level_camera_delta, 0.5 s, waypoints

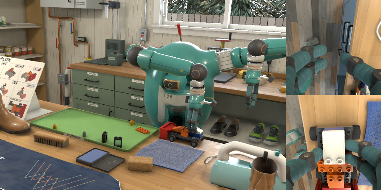R 235 470 1239, 3 100 4, -49 5 -87, 31, tips 0 -23 145, 12 25 146, -12 24 147. L 459 369 1268, 0 100 0, -50 0 -87, 18, tips 0 18 146, 12 -18 147, -12 -16 147. Base. Camera 541, 1 26 96, 100 -4 0

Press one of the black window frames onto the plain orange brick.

R477466497500501500495t500502500i500497500m500497500 L500500500500500500501t500500500i500500500m500500499
